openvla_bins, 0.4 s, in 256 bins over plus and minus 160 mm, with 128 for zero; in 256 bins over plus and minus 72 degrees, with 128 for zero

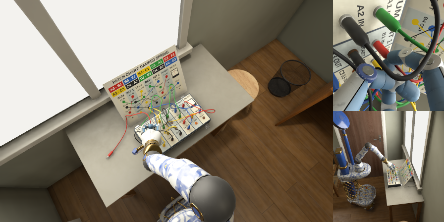R -74 77 946, -10 -41 90, -9 -90 -42, 12, tips 0 28 102, 5 4 142, -6 4 142. Base. Camera 995, 1 -37 -93

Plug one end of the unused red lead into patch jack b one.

128 130 132 128 128 128 47 128 128 128 128 128 128 128 128 128 128 128 128
